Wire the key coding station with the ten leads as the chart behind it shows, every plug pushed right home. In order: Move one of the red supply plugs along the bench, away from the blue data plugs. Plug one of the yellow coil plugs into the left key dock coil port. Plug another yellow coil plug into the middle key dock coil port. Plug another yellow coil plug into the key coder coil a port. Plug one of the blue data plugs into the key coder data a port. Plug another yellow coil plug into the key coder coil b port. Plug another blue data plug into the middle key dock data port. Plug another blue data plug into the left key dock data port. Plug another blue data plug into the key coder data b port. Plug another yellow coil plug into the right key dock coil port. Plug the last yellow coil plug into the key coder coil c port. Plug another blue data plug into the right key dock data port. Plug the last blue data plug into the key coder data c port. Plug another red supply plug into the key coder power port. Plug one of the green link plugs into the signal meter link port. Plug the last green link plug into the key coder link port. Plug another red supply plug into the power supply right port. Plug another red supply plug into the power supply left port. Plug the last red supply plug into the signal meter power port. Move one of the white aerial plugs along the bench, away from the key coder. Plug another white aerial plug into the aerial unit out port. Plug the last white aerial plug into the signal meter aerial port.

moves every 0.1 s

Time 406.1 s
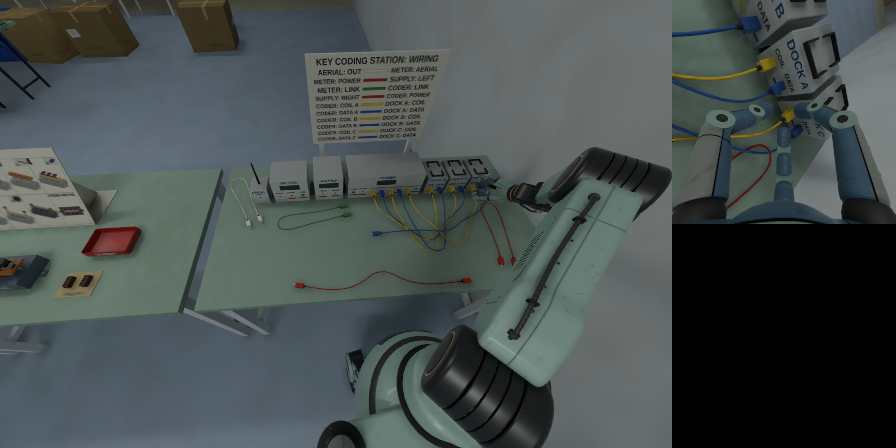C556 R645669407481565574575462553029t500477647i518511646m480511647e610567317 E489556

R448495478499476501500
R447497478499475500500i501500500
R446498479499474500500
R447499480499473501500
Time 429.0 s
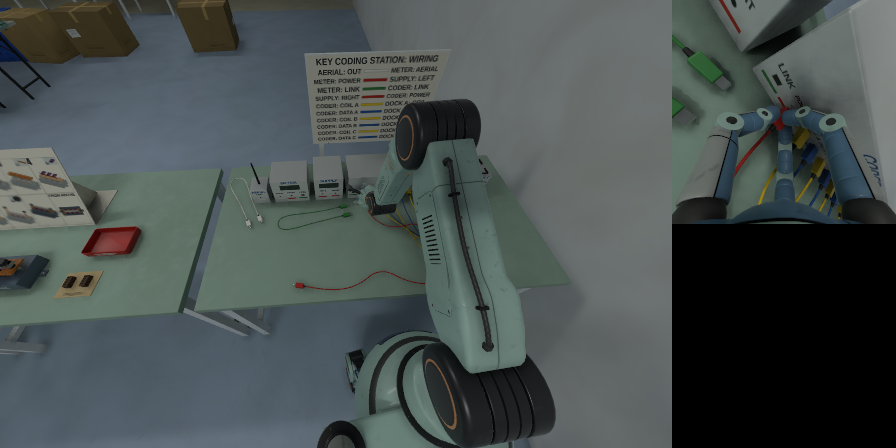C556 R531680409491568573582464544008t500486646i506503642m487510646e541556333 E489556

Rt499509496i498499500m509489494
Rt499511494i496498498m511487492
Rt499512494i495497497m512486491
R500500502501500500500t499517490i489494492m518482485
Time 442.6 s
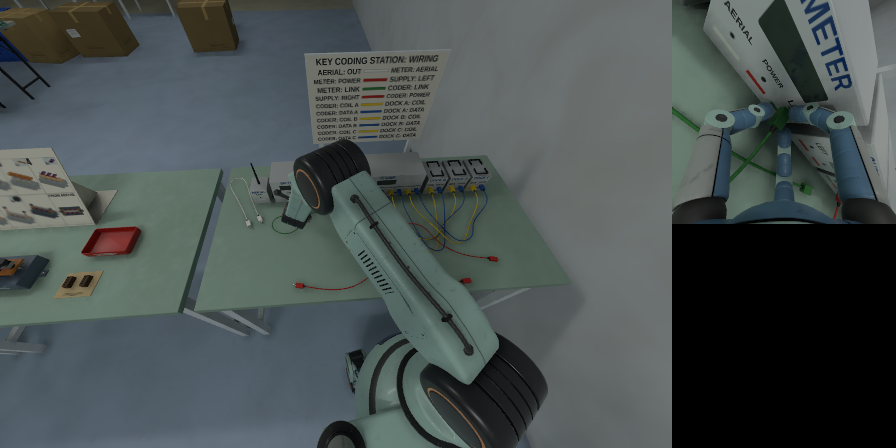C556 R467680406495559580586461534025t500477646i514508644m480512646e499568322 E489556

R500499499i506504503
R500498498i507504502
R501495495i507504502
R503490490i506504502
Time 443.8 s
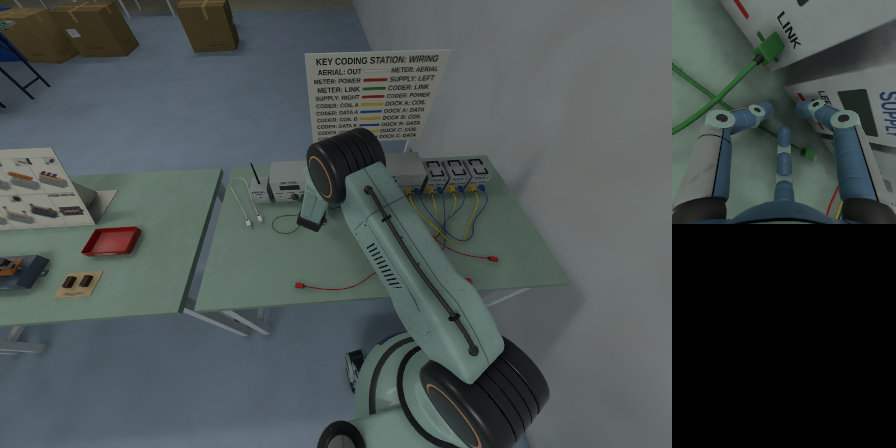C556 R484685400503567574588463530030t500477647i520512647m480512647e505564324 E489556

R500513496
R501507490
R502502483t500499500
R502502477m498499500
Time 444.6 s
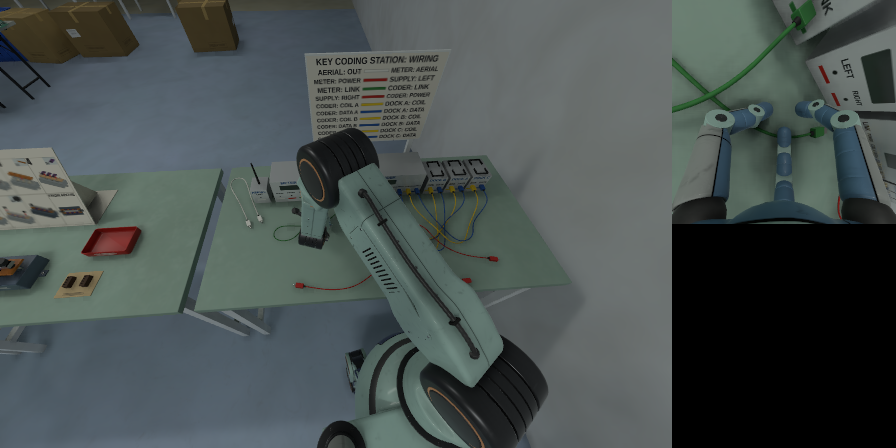C556 R486687386503566575588463530031t500476647i520512647m480511647e502562321 E489556

R507487502500504500500t500499501
R510491508500511500500t500501500m500501500
R511496510499515500500m501501500
R512498510499517500500
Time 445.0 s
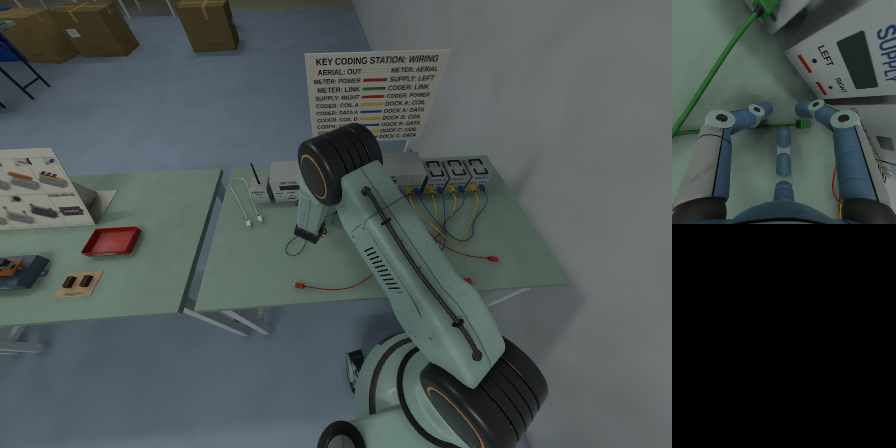C556 R491683389515567573592463515031t500477647i520512647m479512647e503560320 E489556

R513498510500517500500
R513497511500517500500
R512497511500517500500
R512497511500517500500
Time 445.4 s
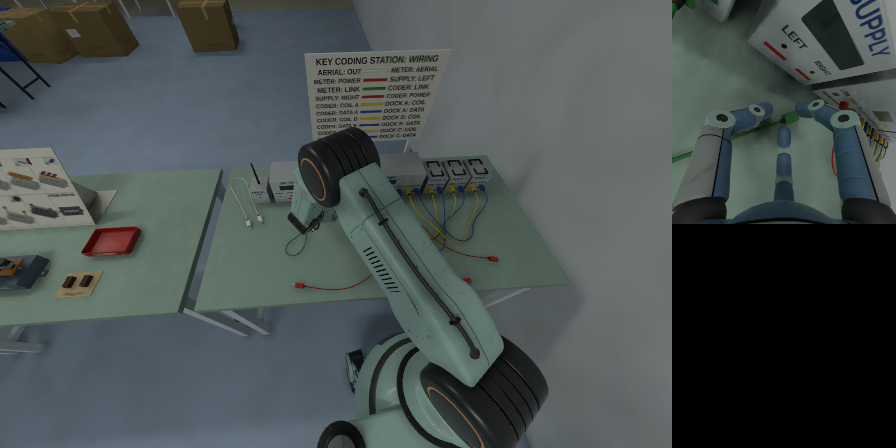C556 R496682393531567567593464494031t500477647i520512647m480512647e502562321 E489556

R513498511500517499500
R513498510500517499500
R513497510501517500500
R513497511501517500500
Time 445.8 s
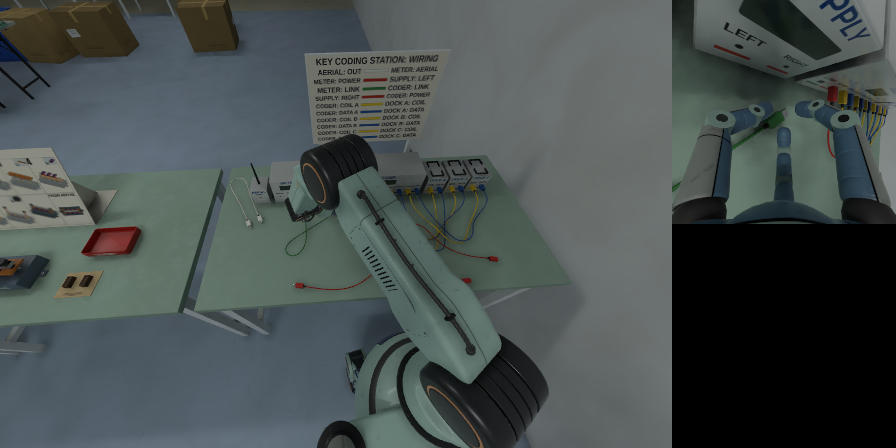C556 R503681397549567556587463467031t500477647i520512647m480512647e502567323 E489556

R510498509500513500500
hold
R501500501500501500500
hold
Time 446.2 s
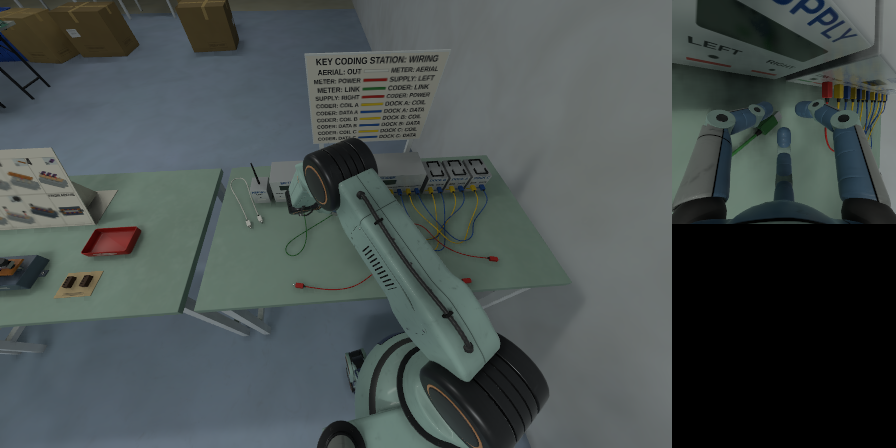C556 R505681399553567551584463460031t500477647i520512647m480512647e503569325 E489556

hold
R500502497500505500500
R500505495500510500500
R500506494500512499500
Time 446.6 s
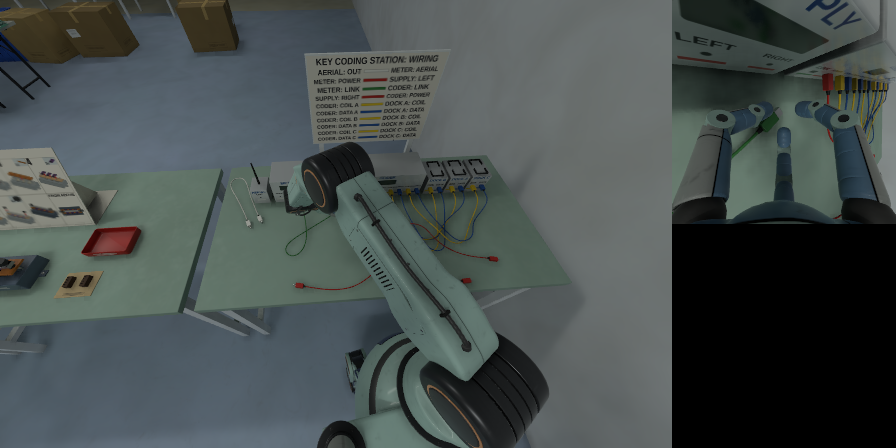C556 R505682397558567546580463453031t500477647i520512647m480512647e502572325 E489556

R500507494500512499500
R500509497500507500500
R501511500
R501512500
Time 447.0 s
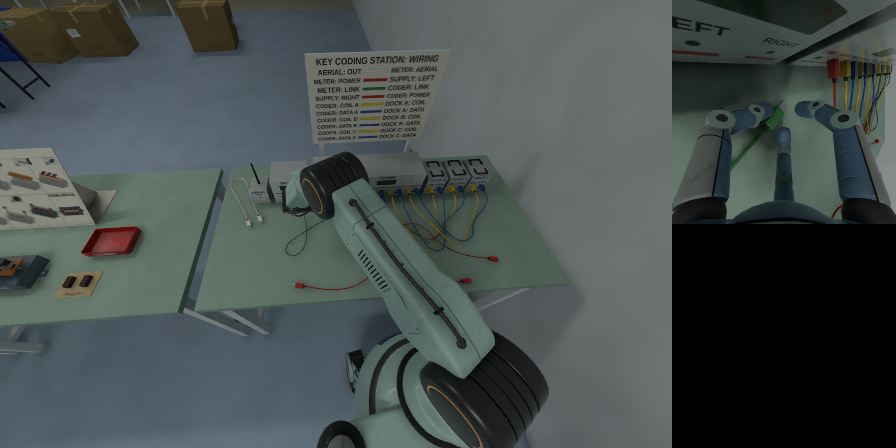C556 R506686396562567541575463446031t500477647i520512647m480512647e500578326 E489556

R500511500
hold
R500503499500500500500
Rm499499500
Rt500497501
Rt500503501i494497500m504496500
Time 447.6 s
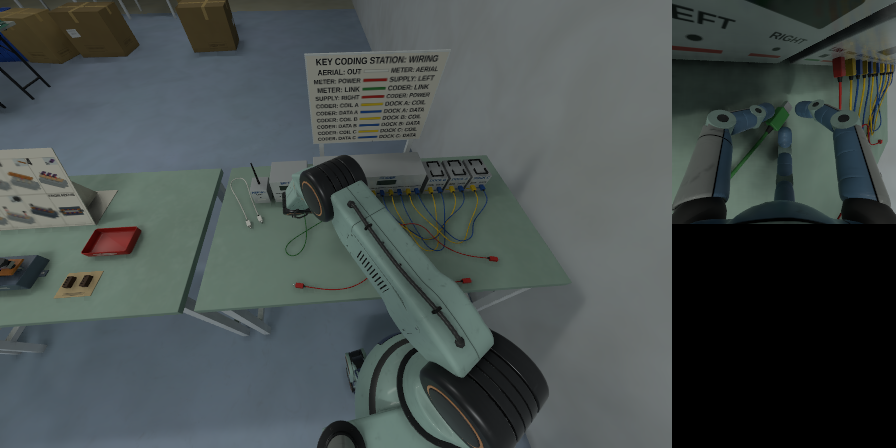C556 R505688396562567541575463445029t500479646i520512647m481512647e500580326 E489556

Rt500504501i491495500m508494500
R501503500i495497500m504497500
Rt500505500i495497499m505497500
Rt500503498i495497497m505497497
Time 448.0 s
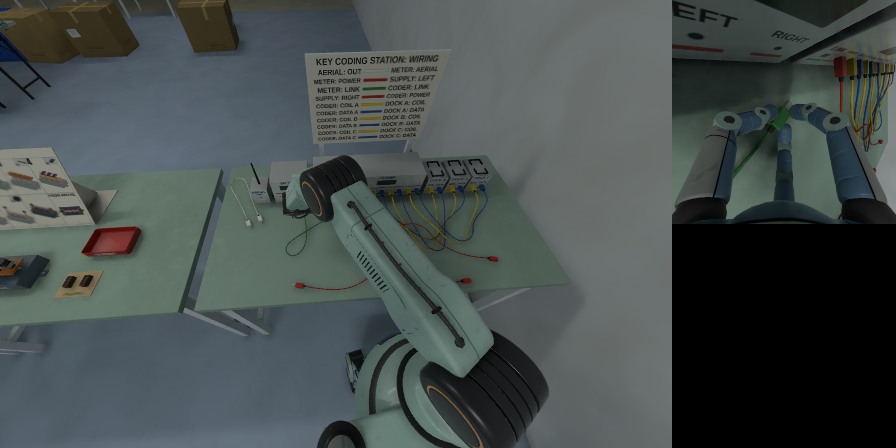C556 R505688396562567541575463446017t500484647i514508647m486510647e500580326 E489556

Rt500508496i488493493m512491493
Rt500513493i483490489m519487487
Rt500514493i485492490m518486487
Ri491495494
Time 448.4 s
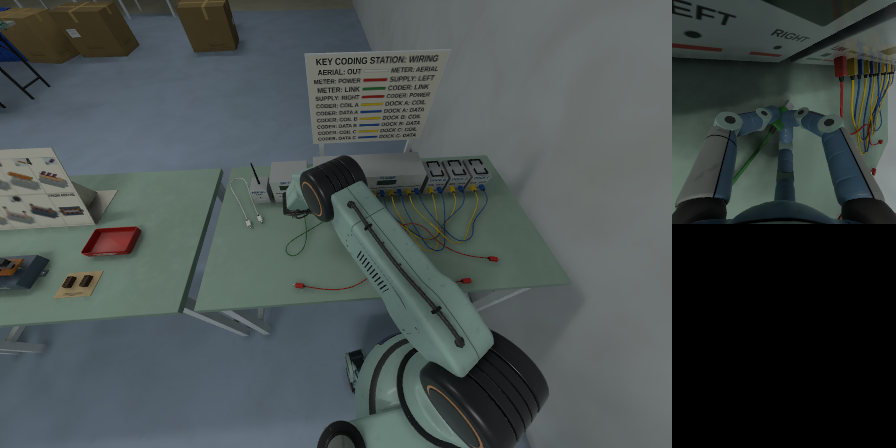C556 R505688396562567541575463446007t500486645i504502641m488510646e500580326 E489556

R500501500t500512494i493496496m515486489
R500502500t500513493i492496495m517485488
hold
hold
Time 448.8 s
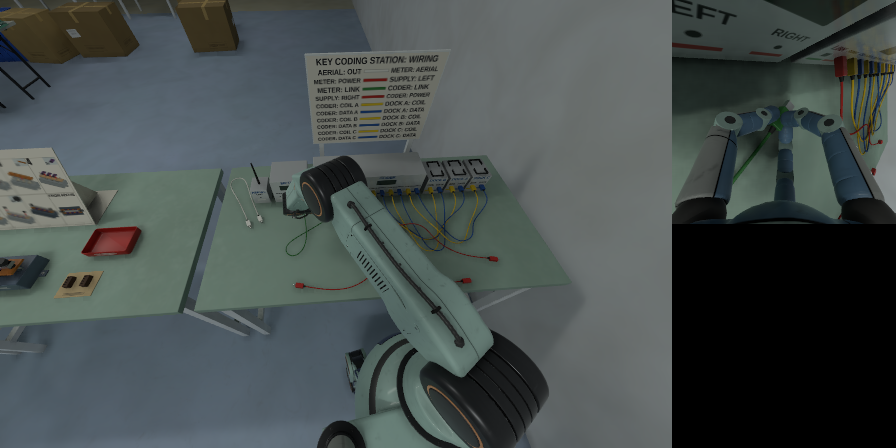C556 R505688396562566541575463446006t500486645i504502641m488509646e500580326 E489556

R499489498500498500500m517484487
R499477497500494500500
R505473499501486499500t500511494i496498498m514485489
R514477501501477498500t500509496i500500501m511487492
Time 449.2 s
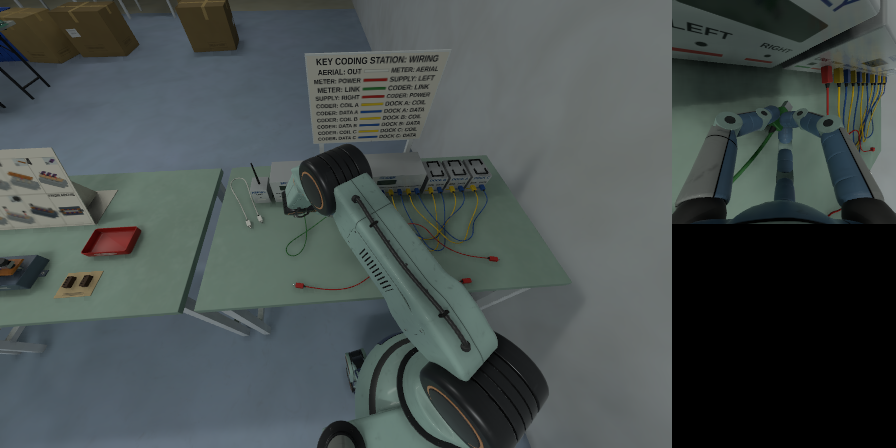C556 R505682396560566546579463451006t500486645i503502641m488509646e502570324 E489556

R518484503501473498500
R517492502501473499500m511486491
R516496502502474499500t500510495i499500500m510486492
R515497502502476499500
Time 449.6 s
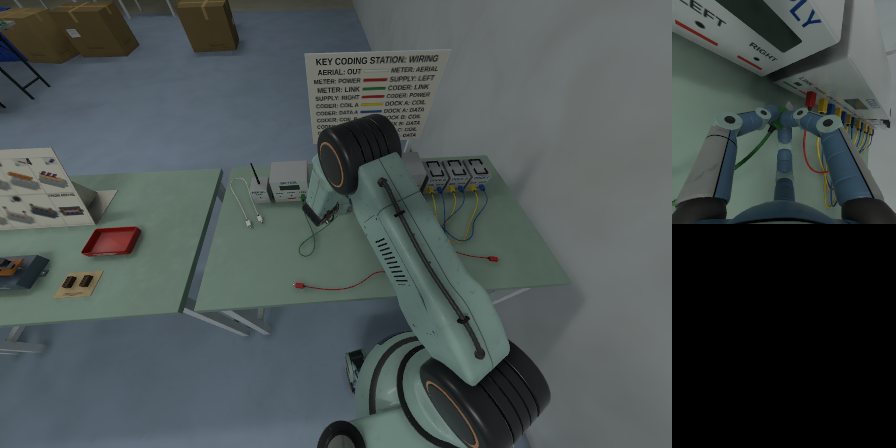C556 R512676397539564567591461484007t500485646i503502642m488508646e511557324 E489556

R515498503502477499500t500512494i497499498m512485490
R515498504502477499500t500513493i495497497m514484489
R516500506502477499500t500515492i494496496m516483487
R515503509502478500500
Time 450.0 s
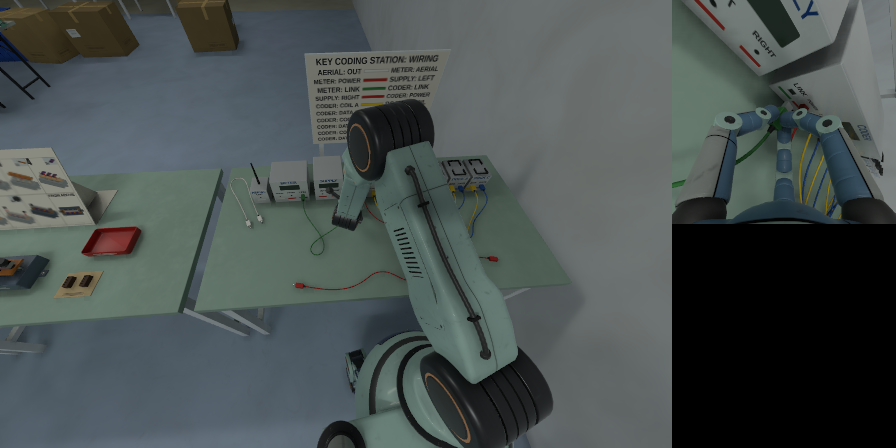C556 R519675399511561579590460518006t500485646i502502641m487508646e522554327 E489556

R511509511501484500500
R506513512501491500500i496497497
R502509509t499513493i499499499m513485489
Rt499511494i502501501m511486491
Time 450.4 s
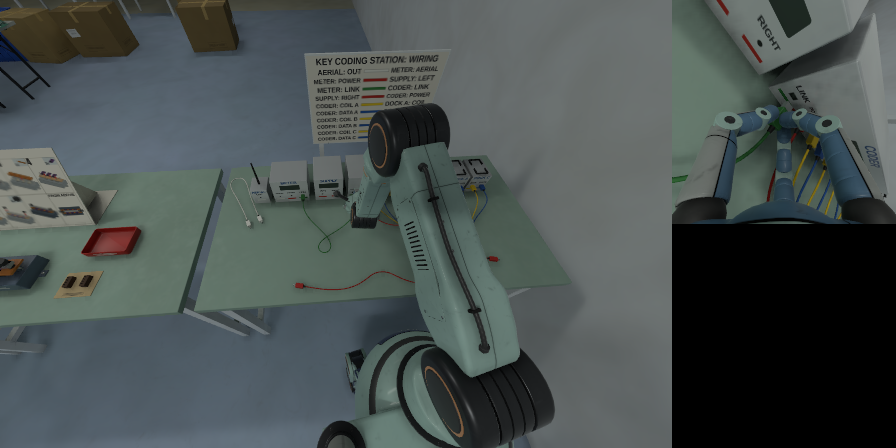C556 R522679403498560580586460532006t500485646i502501641m487508646e529558331 E489556

Ri503501501
hold
hold
R500501505497499501500t500509496i498499499m509490494
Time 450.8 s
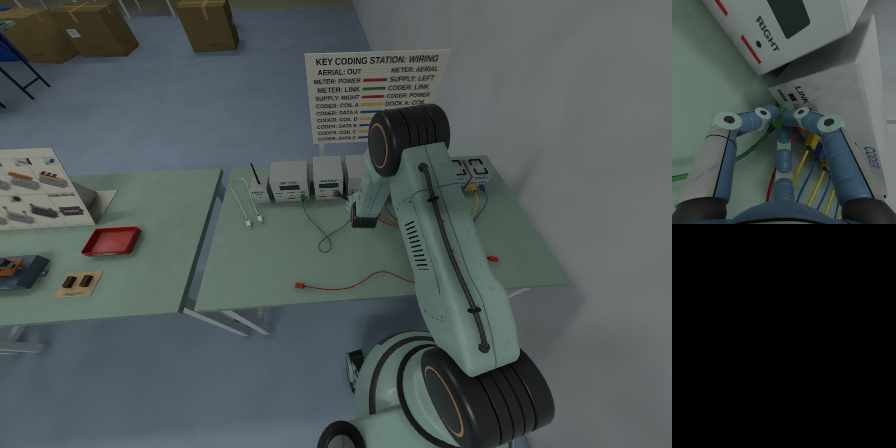C556 R522679404498560580586460532008t500485646i505502642m487508646e529558332 E489556

R500501509495499502500t500508496i500501500m507492495
R500501508
R500501505
R500501503t500507497
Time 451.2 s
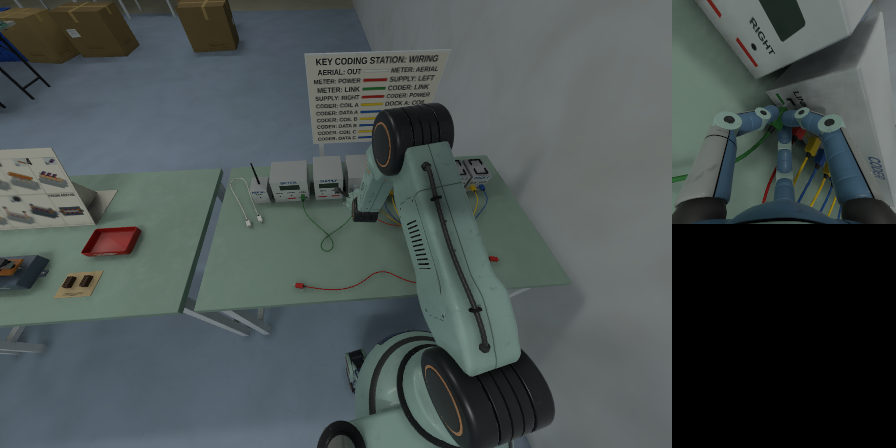C556 R522680407497563577586463534008t500485646i505503642m487508646e531558332 E489556

R500501502
R500501503
R500500504
hold
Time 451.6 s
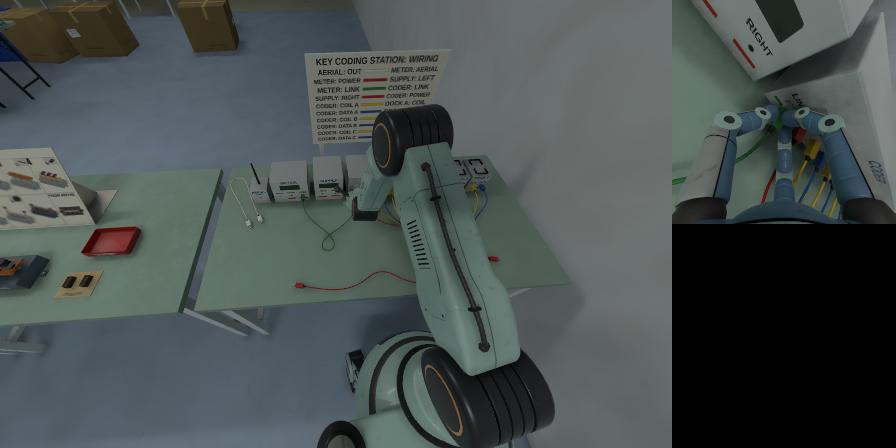C556 R522680408496563577586463534008t500485646i505503642m487508646e531558332 E489556

hold
R500500501t500509496i498498499m509489494
Rt500508496i500499500m507491495
Rt500510495i497498498m510488493
R500500503t499516492i490495494m516484488
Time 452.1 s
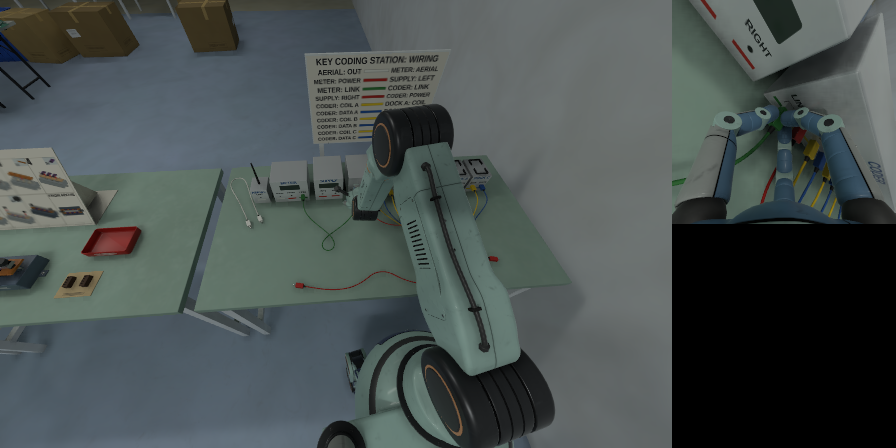C556 R522680408496563577586463534007t500485646i504502642m487508646e531558332 E489556

R500500504t499521488i485491488m523480482
R500501505501500500500t499523486i483490486m526479478
R500501506t499525484i482490484m528479475
R500501506501500500500t499526484i483490486
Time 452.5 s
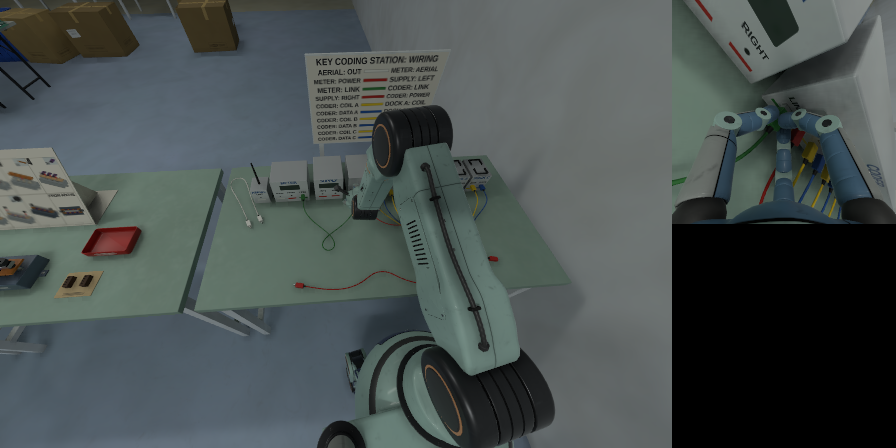C556 R521680410496563578586462534005t500485646i501501640m487507646e531559333 E489556

R500501507t499525484i484491487
R500501507t499525484
R500501508
R500501509
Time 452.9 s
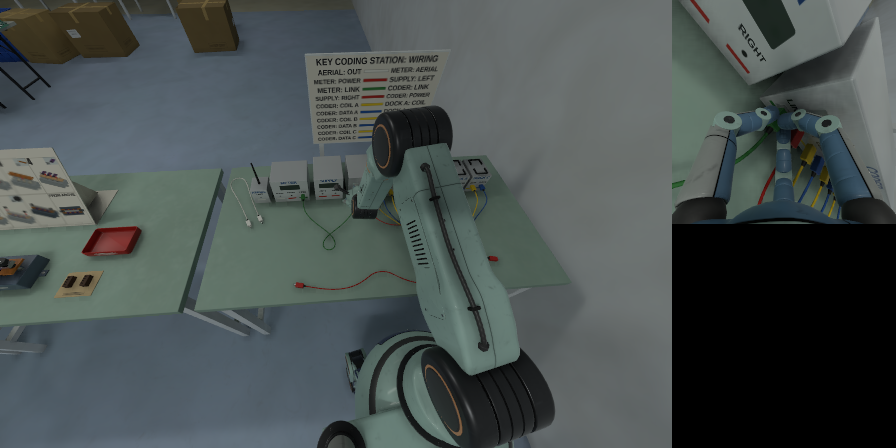C556 R521680411496562578586462534004t500485645i501500639m487507645e531559333 E489556

R500501509
Rt499526484i486491489
hold
hold
R501501502
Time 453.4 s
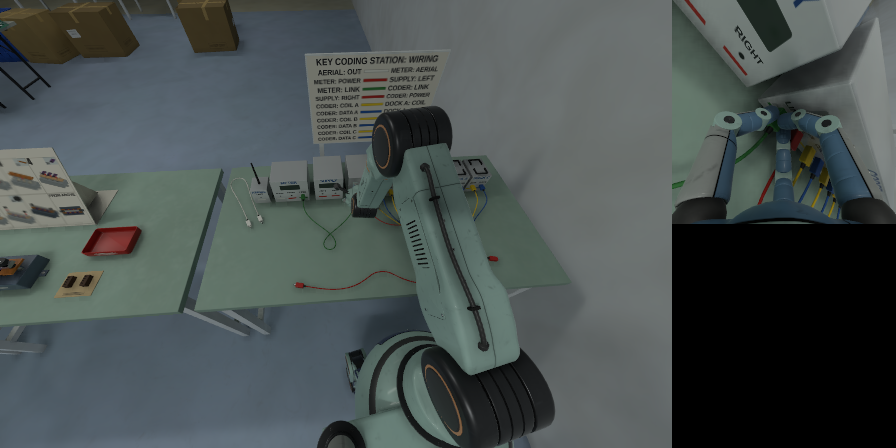C556 R521680412497562578586462534004t500485645i501500639m487507645e531559333 E489556

R501501498
R501501498
R501501498
Rt499526483m529478474
hold
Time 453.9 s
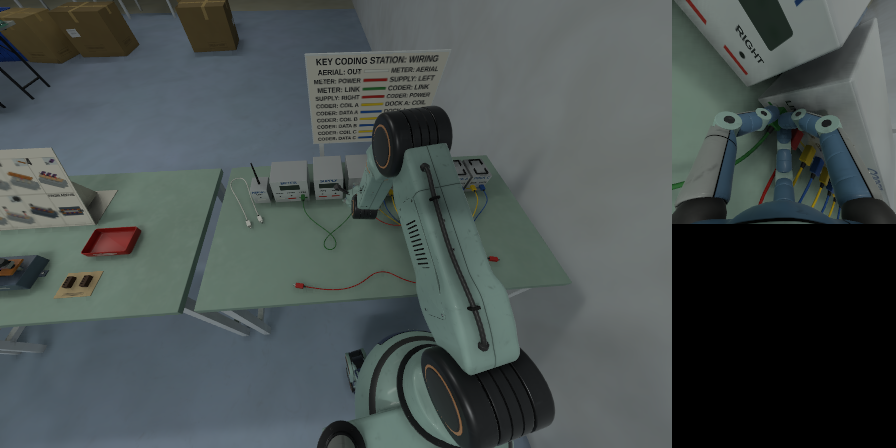C556 R521680411496562579586462534004t500485645i501501640m488507646e531559333 E489556

R500500500500500500500
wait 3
Rt499523486i489492491m526482479
R500501499t500510495i495497496m511491493
R501501498499500500500t500499500i501500500m499500500
R501501498t500497500i502501500m498501500
Rt500496500i504502501m496501500
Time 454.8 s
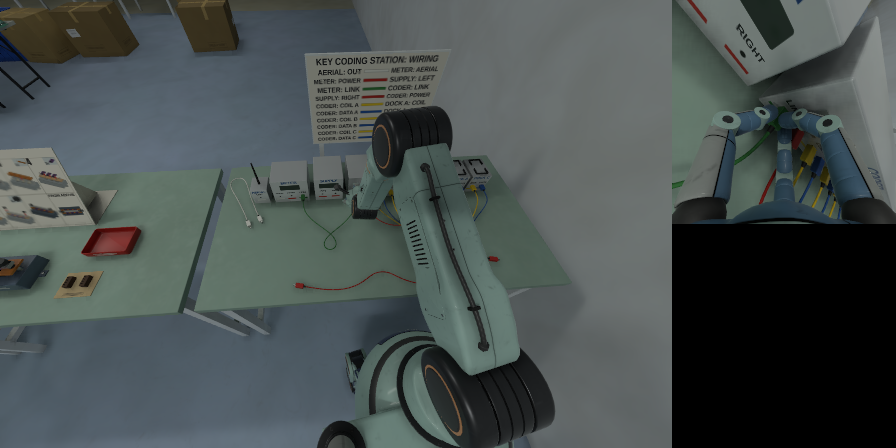C556 R521680410496562578586462534008t500483646i502501640m486509646e531559333 E489556

Rt500494500i513507504m494502500
Rt500493500i514508505m494502500
R500500500t500497501i512507505m494503501
Ri508505503m494503501
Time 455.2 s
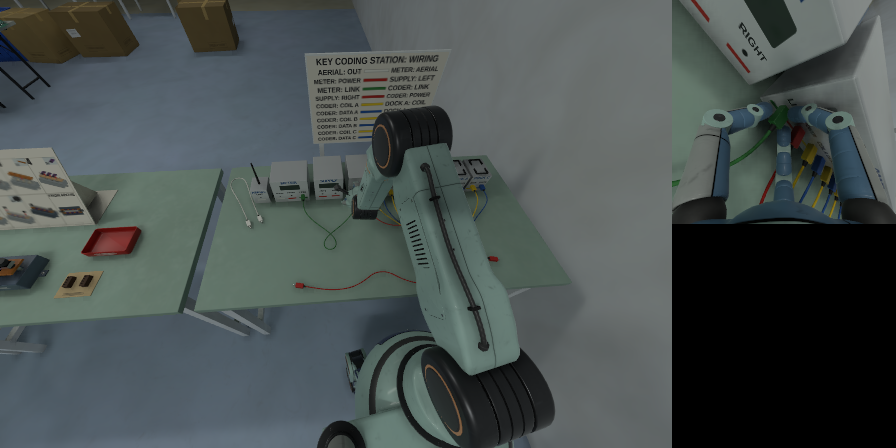C556 R521680410496562578586462534023t500476646i513507644m483510645e531559333 E489556

R500499499i509505503m494503501
R501497497i509506503m495503501
R504491492i509506504m495503502
R509483486500501500500i508505503
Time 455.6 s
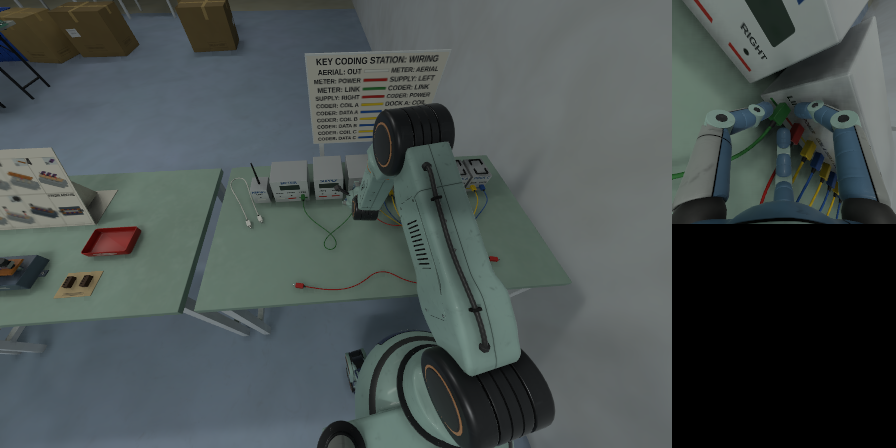C556 R522678408496562578586462534032t500477647i521512647m478512646e532557332 E489556

R521479479499507500500i501500501m498502501
R533480474499513500500i498498499m502499500
R542484473499517500500i496498499m503498499
R547489474499519499500m503498499
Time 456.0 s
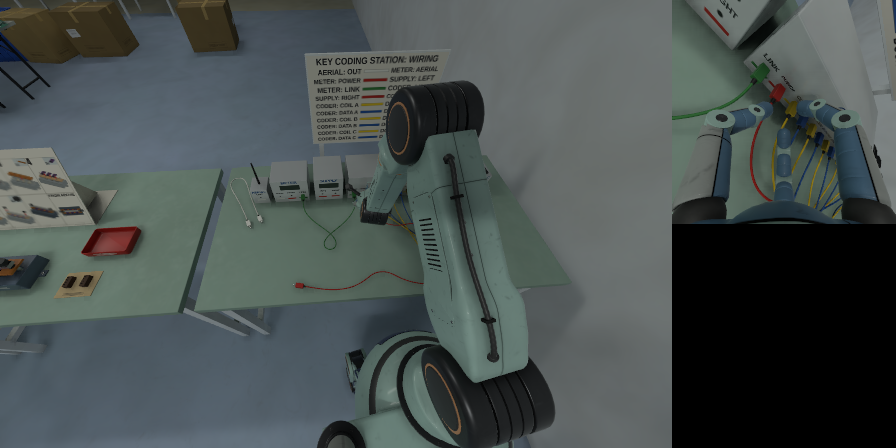C556 R536670397509563577591463519033t500477647i521512647m478513647e535547326 E489556

R548493475499520499500
R549495475499521500500
R550497476499522500500
R550498477499523499500
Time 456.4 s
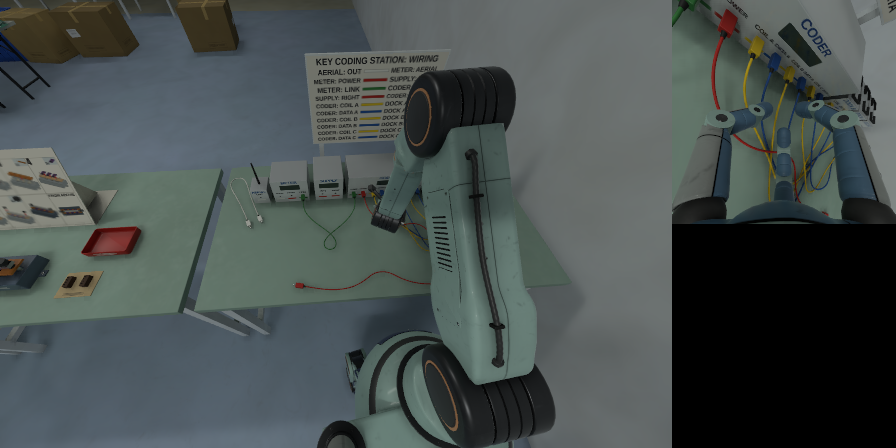C556 R557667386531564570593463492031t500477647i520512647m479512647e540542324 E489556

R549499476499523499500
R550499476499524500500
R551500477499525500500
R551501477499525500500
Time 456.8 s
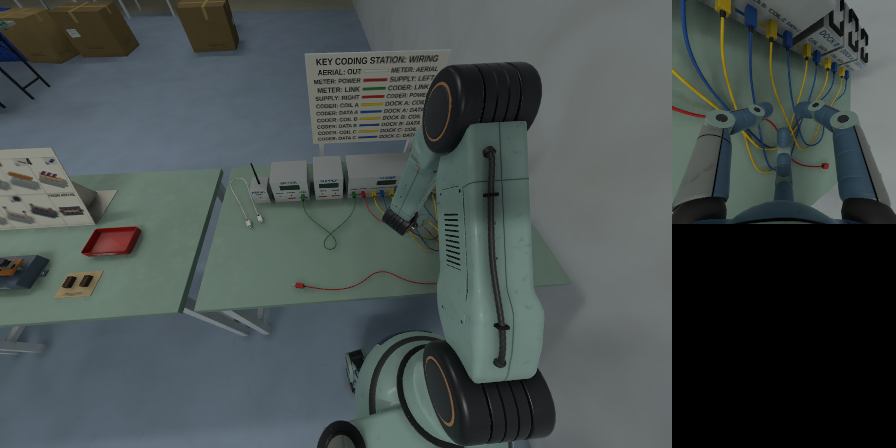C556 R579666375553565555585463461031t500477647i520512647m480512647e546541324 E489556

R550502477499525500500
R550502477499525500500
R551503477499524500500
R551504477499523500500
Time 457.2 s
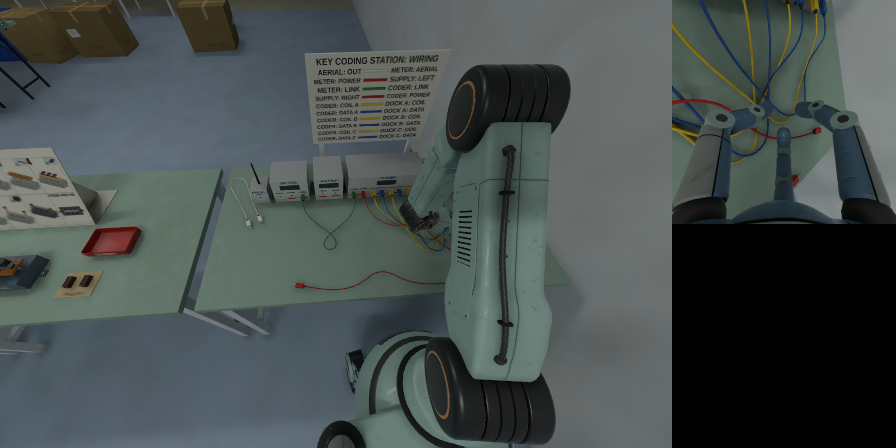C556 R602667364568566532566463434031t500477647i520512647m480512647e556541324 E489556

R551505477499522500500
R551506476499522500500
R550508477500521500500
R550511478500520501500
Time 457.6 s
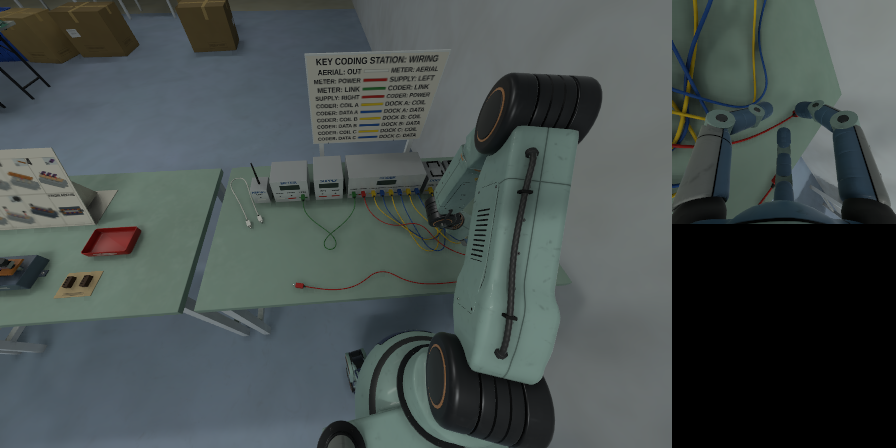C556 R621669355574566511545463419031t500477647i520512647m480512647e568545325 E489556

R549517478499519501500
R545522479499518500500
R533524485500513500500
R517522492
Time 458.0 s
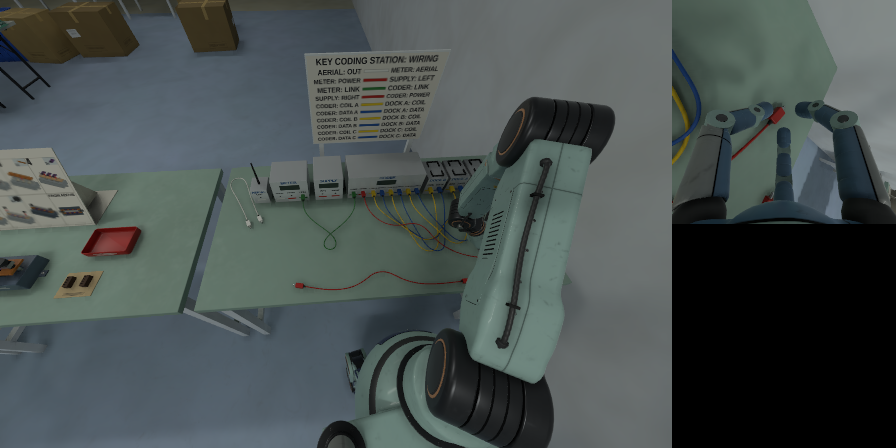C556 R642679344573567488520463409031t500477647i520512647m480512647e581554327 E489556

R506514496500501499500
hold
hold
R500500501
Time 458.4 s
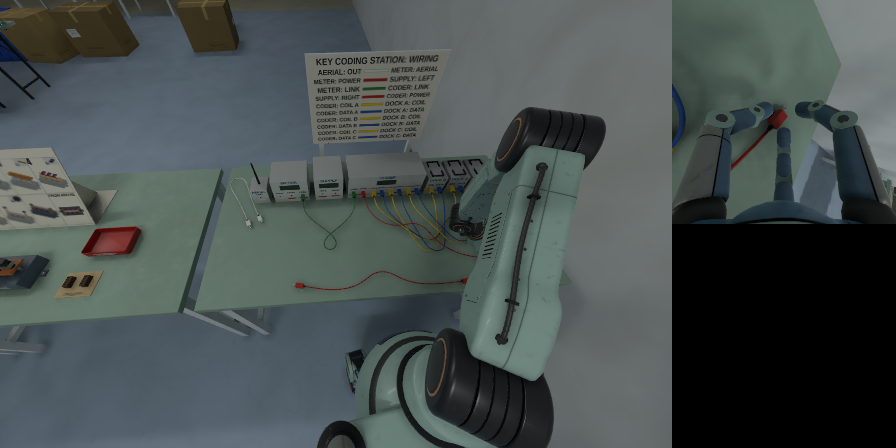C556 R644682343573567488519462409031t500477647i520512647m480512647e583558328 E489556

hold
R500501499
R502501495
R503502492
R504502492
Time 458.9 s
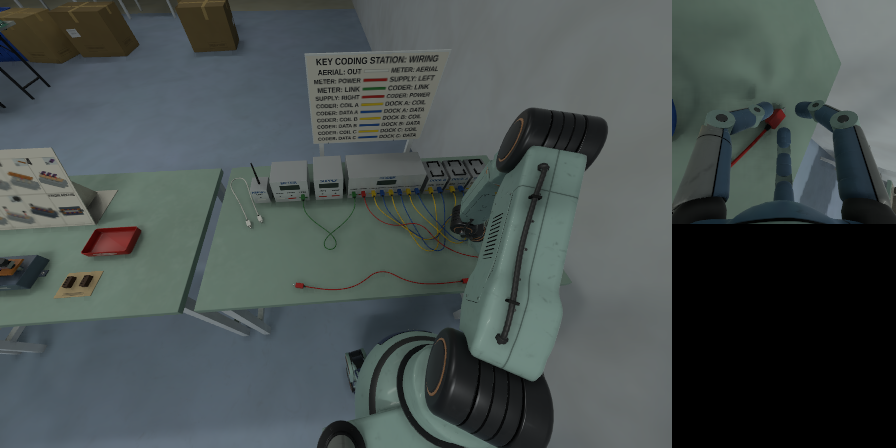C556 R645683341573567488519462409031t500477647i520512647m480512647e584558328 E489556

R503504493501500501500
R502508496
R501511499500500500500
R500511501
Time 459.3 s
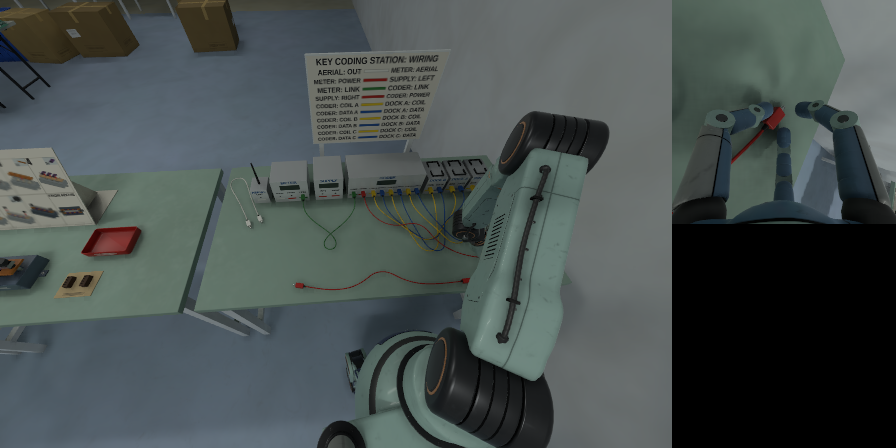C556 R646686339573567488519463409031t500477647i520512647m480512647e586560328 E489556

R500509501
hold
hold
Rt500502501i496497500m502498501
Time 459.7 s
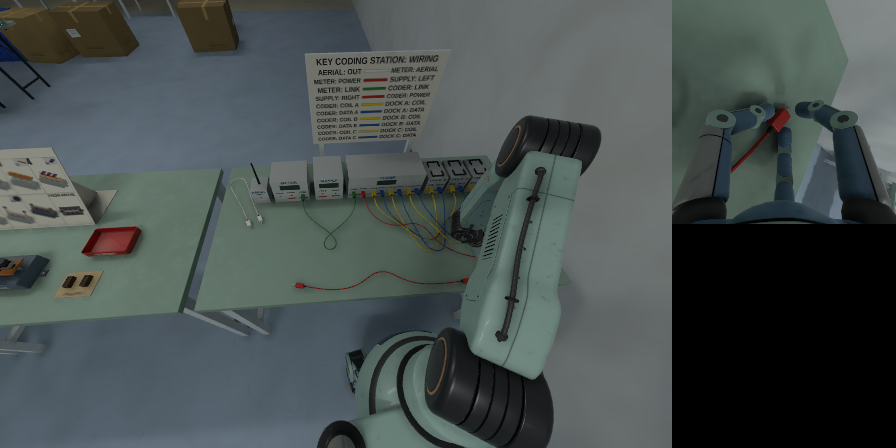C556 R646688340573567489519463409028t500479646i520512647m481512646e586562329 E489556

Rt500508501i495497500m508494501
Rt500503500i495497499m508494500
R500502499t500504500i495497499m504496499
Rt500502499i497498498m503497497
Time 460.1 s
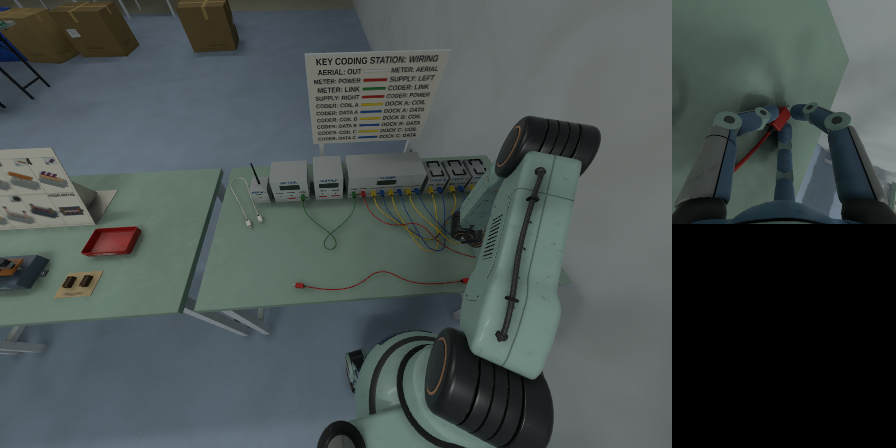C556 R646688340573567489519463409016t500484646i514508646m486510647e586562329 E489556

Rt500508497i490494495m510492494
Rt500514493i484491490m518488489
Rt500515492i484490490m520486487
Rt500511495i495497497m513487492
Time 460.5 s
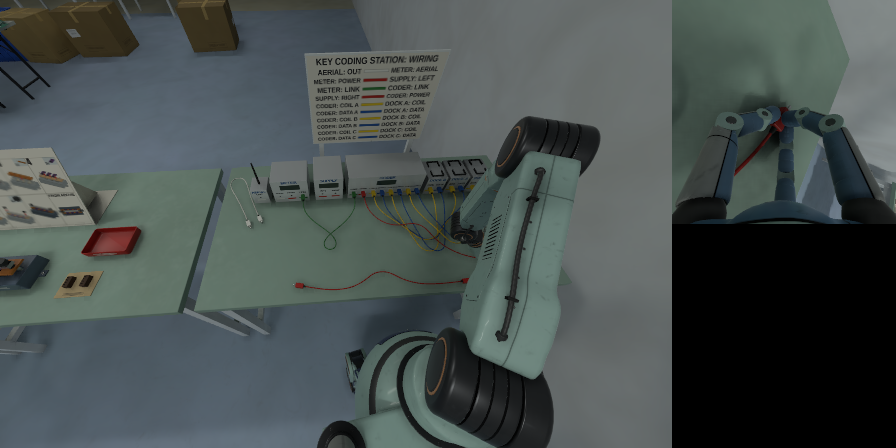C556 R646688340573567488519463409007t500487645i504503641m489510646e586562329 E489556

R500501500t500509495i498499499m511488492
R500502500m512487492
Rt500510495i498498499m513486491
Rt500512494i496497498m515485489
Rt500513493i494496496m516483487
Rt500514493i493496496m517482487
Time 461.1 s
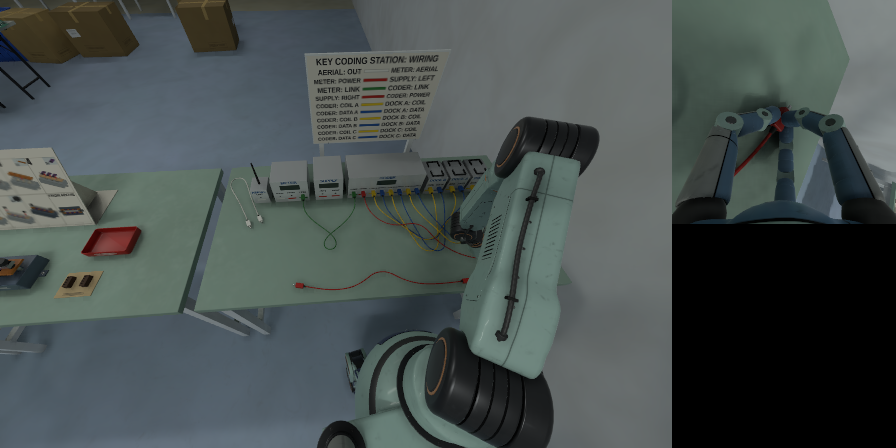C556 R646688340573567488519463409007t500487645i504503641m488510646e586562329 E489556

R499501500
R493493502500499500500
R485483505500498500500
R471476510500493500500t500511495i499500500m512484490
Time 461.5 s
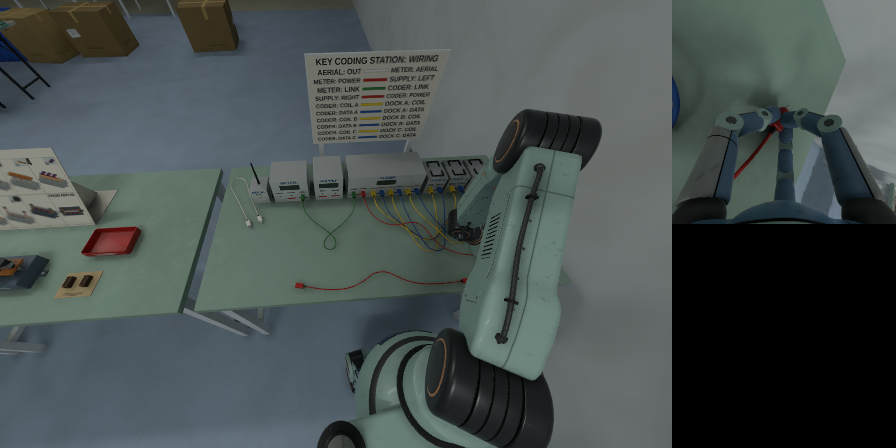C556 R641683341574567490522463410006t500486646i503502640m488510646e583559329 E489556

R459476515500488499500t500510495i501501501m511485491
R452478518500485499500m512484490
R450482520500484499500t500513493i498499499m514483488
R449485520500483499500t500514492i496497497m516482487
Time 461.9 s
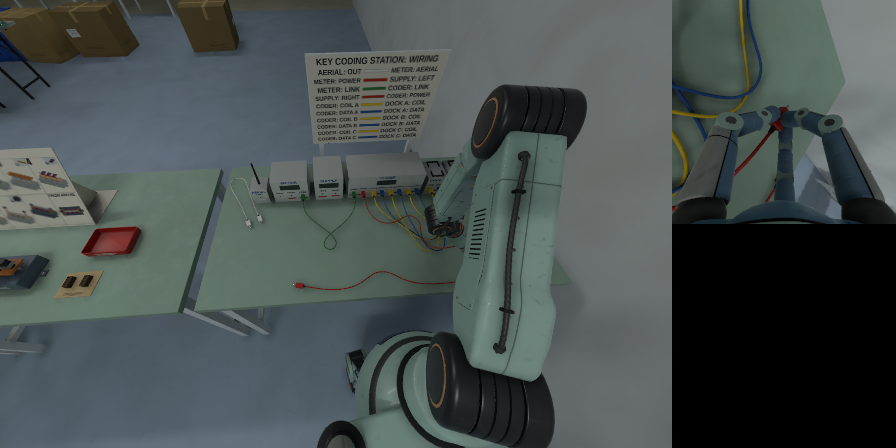C556 R623675349575566506539463416006t500486646i504503641m488509646e568549328 E489556

R448487520500483500500t500515492i495497497m516481487
R448489520500482500500m516481486
R449491520500481499500
R449493520500481499500
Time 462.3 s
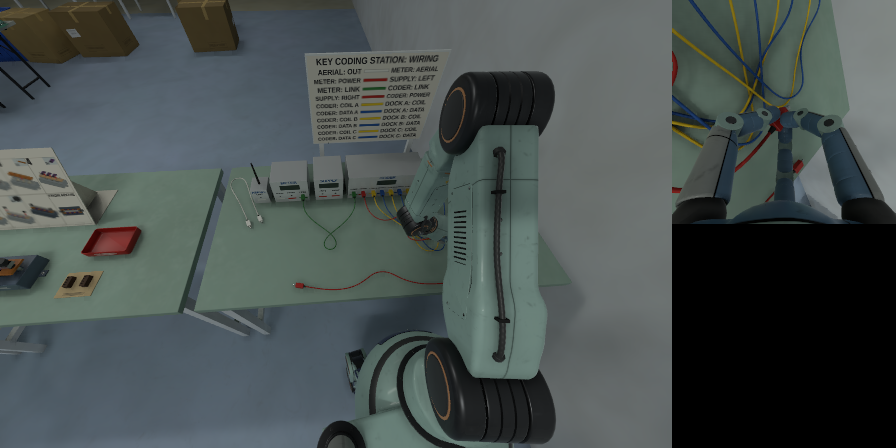C556 R597670359571565529562462432006t500486646i503502641m488509646e553544326 E489556

R447494521500480499500
R447496521501479499500
R448497520501478500500i497498498m516480486
R449498520501478500500
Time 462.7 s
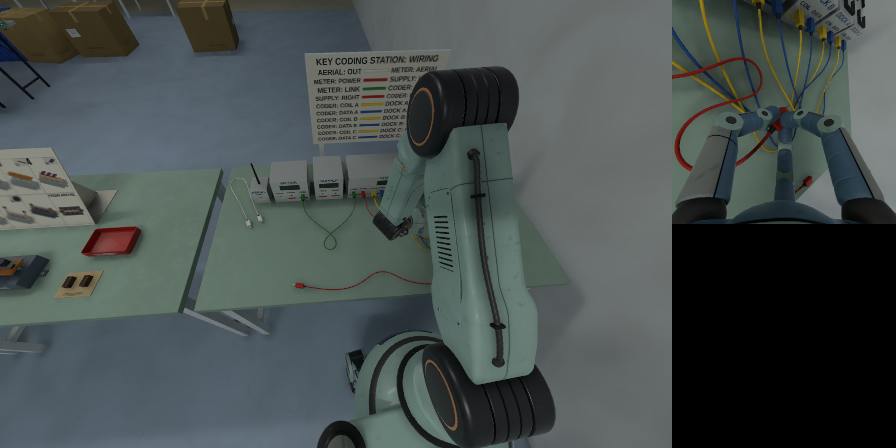C556 R574668369559564550580462454006t500486646i503502641m488509646e540542324 E489556

R448499521501478500500
R448501521501478500500
R448502521501478499500t499515492i498499499
R449503521501479499500
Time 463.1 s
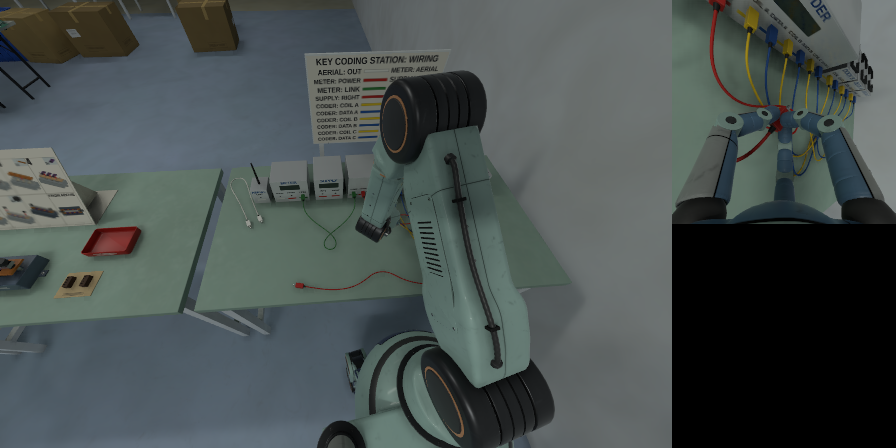C556 R551668379541562567590460482006t500486646i503502641m488509646e531543323 E489556

R449504521501480500500
R449505522501480501500
R449506522501481500500
R449507523501481500500t499515492i499499500m516480486
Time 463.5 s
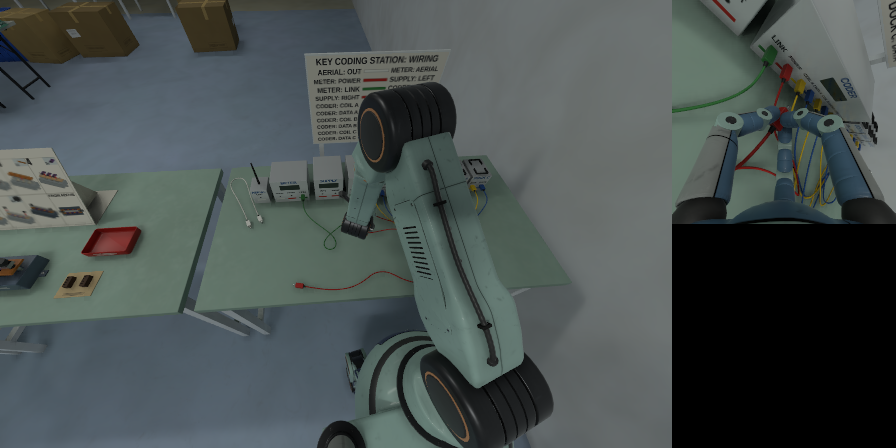C556 R527670389521561577591460507006t500486646i503502641m488509646e524547323 E489556

R450508523501482500500
R451512524501482501500
R454514525501483501500
R466515523501488500500t499515491i500499500m515479485
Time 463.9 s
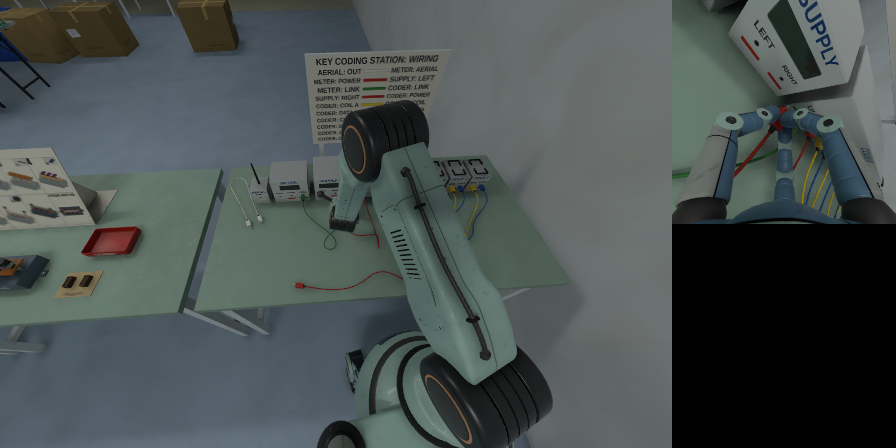C556 R506676399501560580587460529006t500486646i503502641m488509646e519554326 E489556

R479515518500493500500
R491510511500497501500
hold
Rt499513494i505503503m512484490
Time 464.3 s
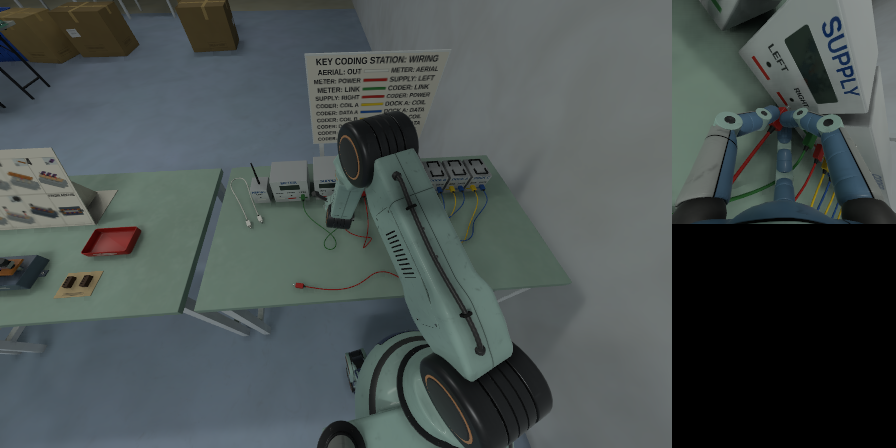C556 R502679403497560580586460532006t500485646i503502641m487508646e517559328 E489556

R501500500t499511495i506503504m511486492
Rt499512495i505503503
Rt500509496i499500499m509490494
Rm508491494
